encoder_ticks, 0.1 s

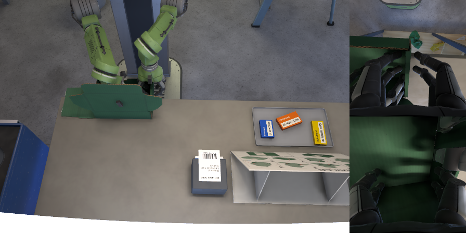R joints -21 0 49 48 49 -112 -32, 511 22 852, 1 23 -97, -1 97 23, 113, tips 18 -65 147, 18 65 147, -18 65 147, -18 -65 147. L joints -16 -17 42 86 129 135 56, 438 98 871, 8 -2 -100, -2 100 -2, 24, tips 18 20 145, 18 -20 145, -18 -20 145, -18 20 145. Torso joints 759. Base. Camera 1077 210 1898, -45 -1 -89, -2 100 0
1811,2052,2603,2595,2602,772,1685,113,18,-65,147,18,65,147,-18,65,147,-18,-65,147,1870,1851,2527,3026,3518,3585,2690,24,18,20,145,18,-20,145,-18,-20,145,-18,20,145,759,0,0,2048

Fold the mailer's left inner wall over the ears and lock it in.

1819,2049,2592,2597,2613,792,1664,98,18,-59,148,18,66,146,-18,66,146,-18,-62,148,1882,1825,2636,2989,3430,3721,2570,30,18,23,146,18,-23,146,-18,-23,146,-18,22,146,759,0,0,2048
